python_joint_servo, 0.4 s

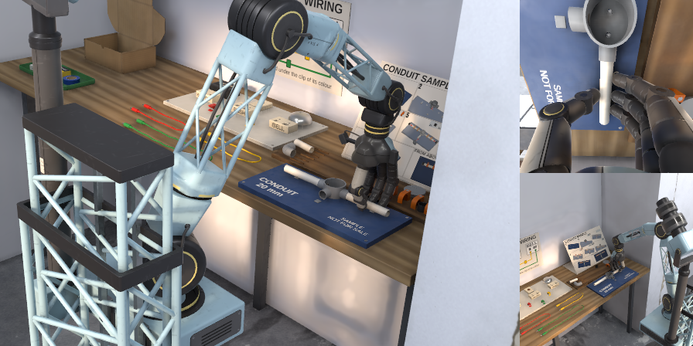R joints 24 19 22 108 -8 54 0, 651 -62 41, 1 0 -100, 100 2 1, 17, tips 0 -22 176, 30 18 179, 0 18 178, -30 18 178. Torso joints 297. Base. Camera -760 -1022 896, 66 62 -43, 71 -71 5
arm.servo_j([0.419, 0.325, 0.378, 1.883, -0.142, 0.951, 0.006])
arm.gripper.move(0.017)
arm.move_thumb(0.000, -0.022, 0.176)
arm.move_index(0.030, 0.018, 0.179)
arm.move_middle(0.000, 0.018, 0.178)
arm.move_ring(-0.030, 0.018, 0.178)
torso.move(0.297)
base.move(0.000, 0.000, 0.000)

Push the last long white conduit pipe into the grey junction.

arm.servo_j([0.420, 0.311, 0.380, 1.869, -0.134, 0.977, 0.001])
arm.gripper.move(0.031)
arm.move_thumb(0.000, -0.030, 0.176)
arm.move_index(0.030, 0.027, 0.178)
arm.move_middle(0.000, 0.026, 0.178)
arm.move_ring(-0.030, 0.026, 0.178)
